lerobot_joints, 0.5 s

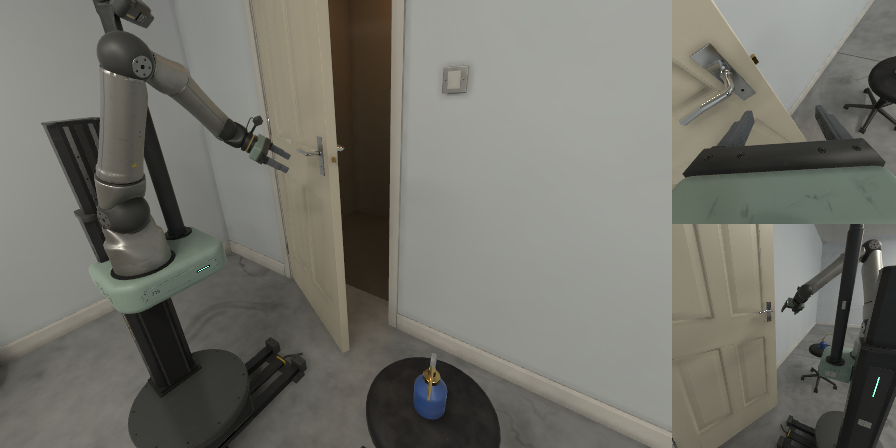R joints -14 23 89 130 -98 55 -50, 143 489 1020, 50 64 -58, 65 -72 -23, 89. Torso joints 437. Base. Camera 969 -214 1269, -60 68 -42, 77 63 -6
{"j1.pos": -13.8, "j2.pos": 23.0, "j3.pos": 89.3, "j4.pos": 129.9, "j5.pos": -97.7, "j6.pos": 55.0, "j7.pos": -50.4, "grip.pos": 81, "t1.pos": 437.0, "forward.pos": 0.0, "left.pos": 0.0, "turn_left.pos": 0.0}

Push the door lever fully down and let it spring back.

{"j1.pos": -11.4, "j2.pos": 22.2, "j3.pos": 104.0, "j4.pos": 122.8, "j5.pos": -87.6, "j6.pos": 54.9, "j7.pos": -62.4, "grip.pos": 81, "t1.pos": 437.2, "forward.pos": 0.0, "left.pos": 0.0, "turn_left.pos": 0.0}
